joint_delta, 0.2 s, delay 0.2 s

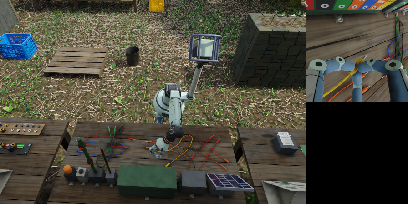R joints -1 27 59 -38 71 142, 656 -131 83, 20 -58 -79, -69 -66 30, 9, tips 0 -14 132, 9 5 130, -11 7 132. Torso joints 26. Base. Camera 1340 -92 1359, -67 -4 -74, -6 100 0

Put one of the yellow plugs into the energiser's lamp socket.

R579503519496472508491t500507495i499499501m508491492 B500500500
